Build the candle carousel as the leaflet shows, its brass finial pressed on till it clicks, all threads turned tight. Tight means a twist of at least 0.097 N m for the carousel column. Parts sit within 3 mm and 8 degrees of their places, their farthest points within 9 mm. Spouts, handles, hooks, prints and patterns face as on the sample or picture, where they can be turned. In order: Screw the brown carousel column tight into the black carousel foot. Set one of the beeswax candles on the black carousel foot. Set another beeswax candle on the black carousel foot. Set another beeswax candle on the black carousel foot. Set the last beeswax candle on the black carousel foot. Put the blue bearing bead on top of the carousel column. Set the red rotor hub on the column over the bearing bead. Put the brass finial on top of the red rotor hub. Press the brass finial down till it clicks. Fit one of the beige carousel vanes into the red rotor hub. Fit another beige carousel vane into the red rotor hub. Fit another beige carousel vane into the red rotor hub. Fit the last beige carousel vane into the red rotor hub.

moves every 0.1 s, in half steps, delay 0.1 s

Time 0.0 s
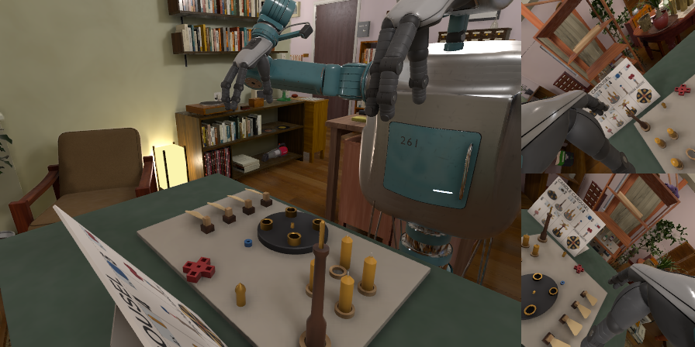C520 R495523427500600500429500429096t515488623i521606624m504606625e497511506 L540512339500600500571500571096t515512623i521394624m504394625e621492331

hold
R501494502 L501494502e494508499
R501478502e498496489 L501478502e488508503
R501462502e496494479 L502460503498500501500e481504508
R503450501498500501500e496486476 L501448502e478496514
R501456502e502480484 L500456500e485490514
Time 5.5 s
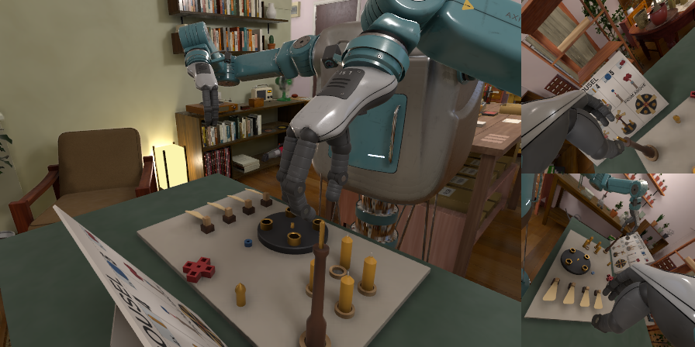C520 R468537444500600500528500404033t515523624i521570625m504572625e470512532 L516537324500600500574500568033t516477624i524430625m507429625e603513334

R502504499i500502500 L503508493t500502501i500498501
R500502500501498502500 L502504496t499505501m500497501
R500502500 Li500498500
R500500500500500500500
L500500500
hold
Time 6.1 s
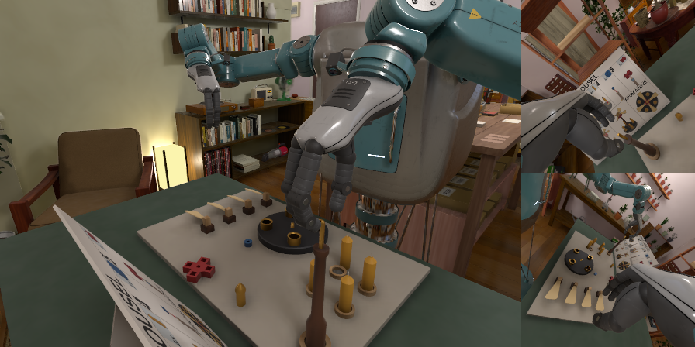C520 R469537444500600500530500405035t515522624i521572625m504572625e470512532 L516538323500600500574500568036t515478624i524428625m506428625e604514334

L500502500
L500514500
L499528503
L499540503
L501546502
L501540502
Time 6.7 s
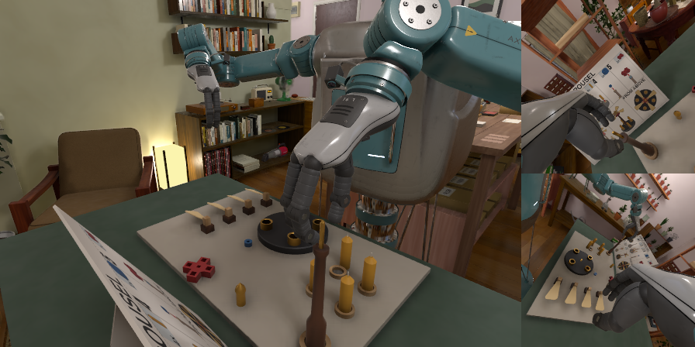C520 R468537444500600500530500405035t515522624i521572625m504572625e470512532 L516545323500600500574500568036t515478624i524428625m506428625e605518335

L501530502
L500518500
L500512500
L500508500
hold
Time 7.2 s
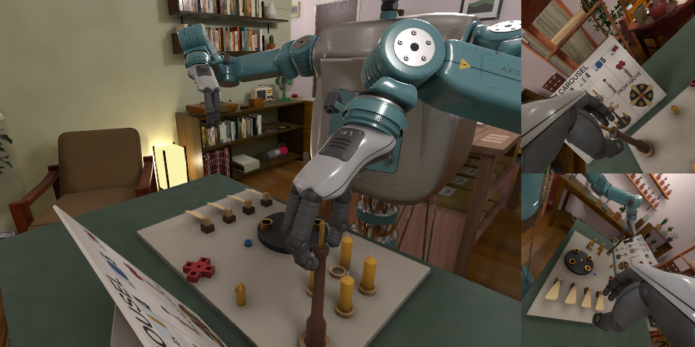C520 R468537444500600500530500405035t515522624i521572625m504572625e470512532 L517551324500600500574500568036t515478624i524428625m506428625e606520335

hold
hold
Lt500495500i500504500m500505500
hold
Lt500495500i500504500m500505500
Lt500496500i500505500m500505500
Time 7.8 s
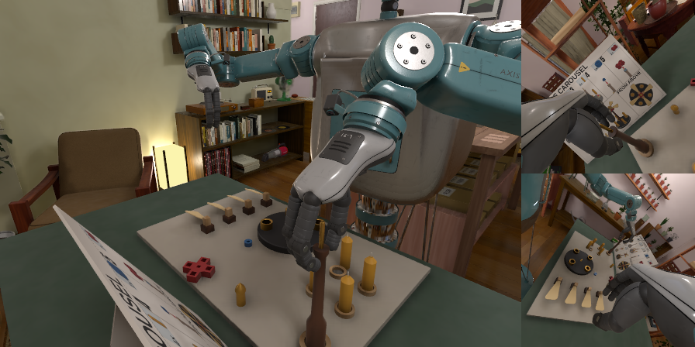C520 R468537444500600500530500405035t515522624i521572625m504572625e470512532 L517551324500600500574500568027t515474624i524432625m506433625e606520335

Lt500496500m500505500
Lt500496500i500505500m500505500
Lt500496500i500505500m500505500
Lt500496500i500505500m500505500
Lt500496500i500505500m500505500
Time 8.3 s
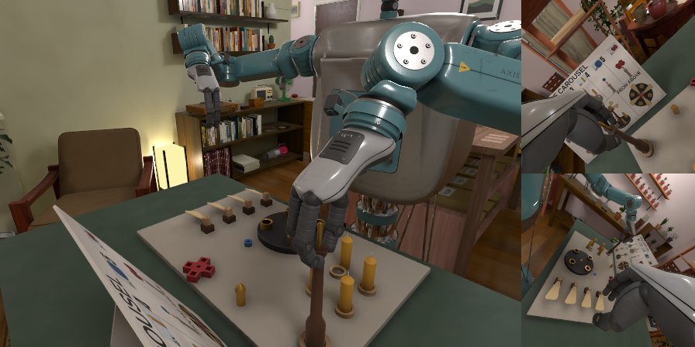C520 R469537444500600500530500405035t515522624i521572625m504572625e470512532 L517551324500600500574500568014t515469624i524439625m506440626e606520335

Lt499500500i500501500m500501500
Lt500493498i499503499m500503498
Lt501486496i499505498m499505497
Lt502481493i499508497m499508496
hold
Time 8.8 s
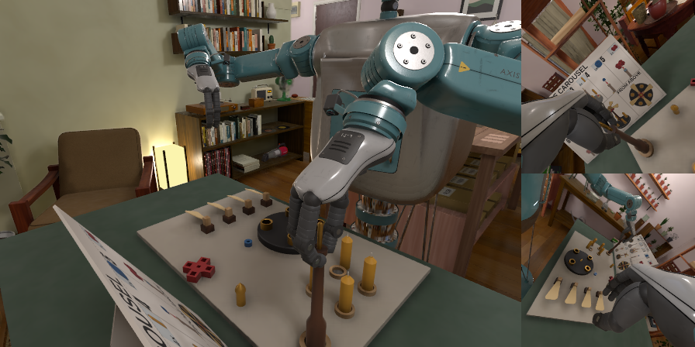C520 R468537444500600500530500405035t515522624i521572625m504572625e470512532 L517551324500600500574500568011t515466624i524440625m506442625e606520335

L500492500t502483494i498510496m500509496
L500476500
L496464505i498510497
L493462512
L490466525500494500500
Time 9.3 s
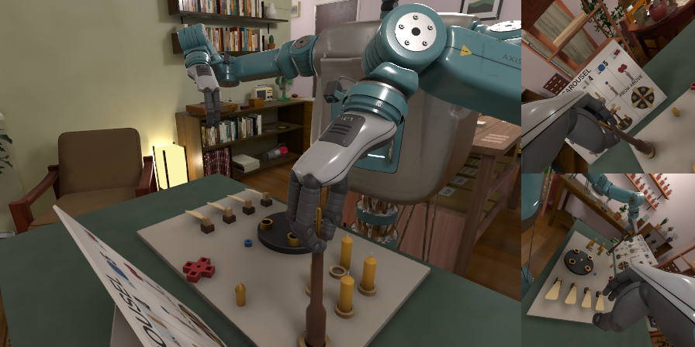C520 R469537444500600500530500405035t515522624i521572625m504572625e470512532 L516545325500600500574500568010t516466624i524440625m506442625e604518335

L488468539500480500500
L485472560500466500500
L485472582500452500500
L484476596499446498500e414470523
L489480603499444498500e416446524
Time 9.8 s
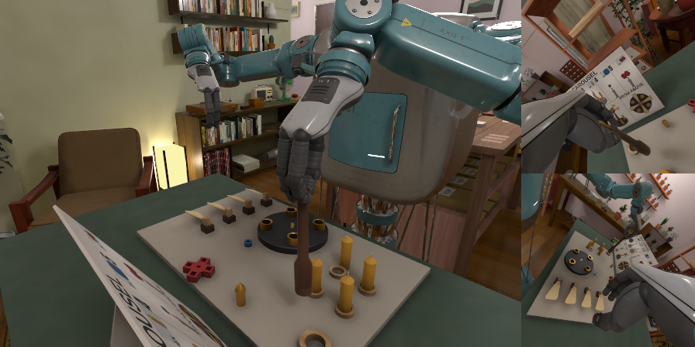C520 R468537444500600500530500405035t515522624i521572625m504572625e470512532 L512538343500600500547500588010t516466624i524440626m506442625e589514339

L494488607500448500500e423410524
L498494606502450499500e428386533
L503498603502452499500e431388548
L506502604502456499500e431406562
L508508600500460500500e436432566
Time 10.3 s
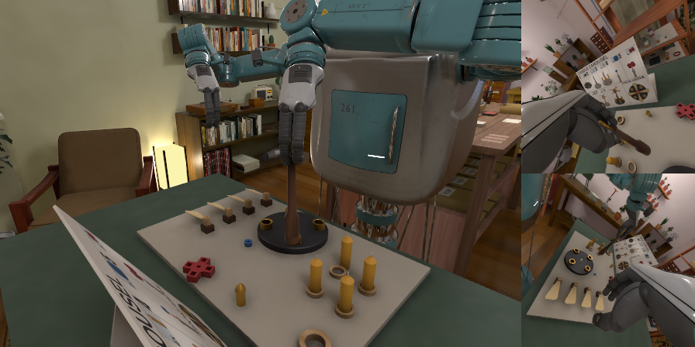C520 R468537444500600500530500405035t515522624i521572625m504572625e470512532 L513536371500600500505500600010t516466624i524440626m506442625e569488350

L508510593500466500500e445454562
L509512583503478501500e456462557
Re501500502 L510514573503490501500i498511496m500507497e469464551
L508514559e477472541
L506514546e480496528
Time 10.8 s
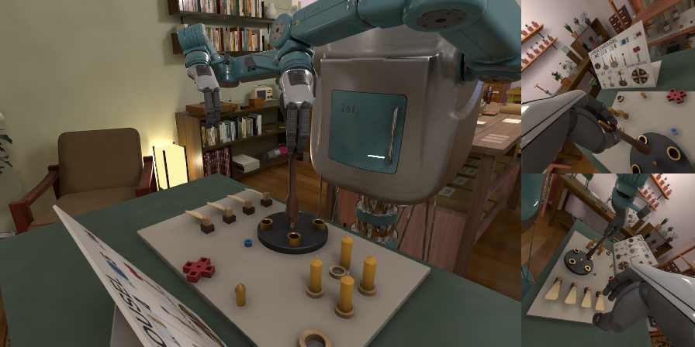C520 R469537444500600500530500405035t515522624i521572625m504572625e470513532 L516540392500600500487500599010t516466624i525440625m507442625e559478365

L505514530e484518513
L504514514
L501512504
L498506501
L500504500
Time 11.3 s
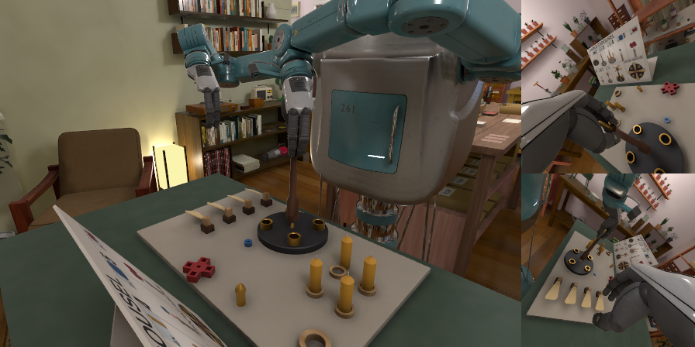C520 R468537444500600500530500405035t515522624i521572625m504572625e470513532 L516543396500600500487500599010t516466624i525440625m507442625e556481366

hold
L499500498500498500500
hold
hold
L501500497
L499502496
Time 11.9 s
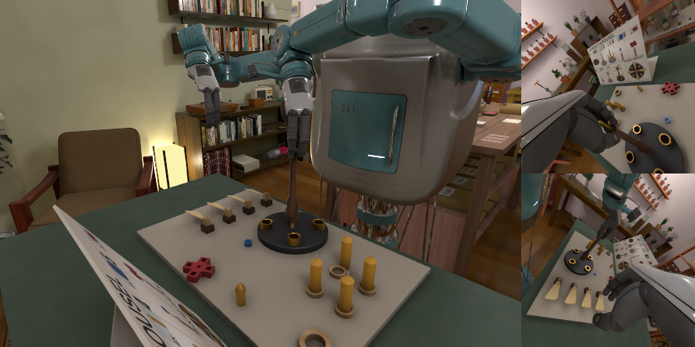C520 R468537444500600500530500405035t515522624i521572625m504572625e470513532 L516543396500600500486500599010t516466624i525440625m507442625e556481366

L499502496
L501504497
L499508498
L500512500
L501512502
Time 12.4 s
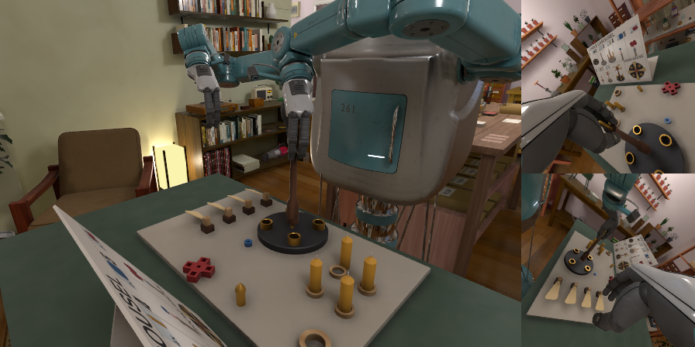C520 R469537444500600500530500405035t515522624i521572625m504572625e470513532 L516545395500600500487500599010t516466624i525440625m507442625e556482366

L502510506
L502508506
hold
hold
hold
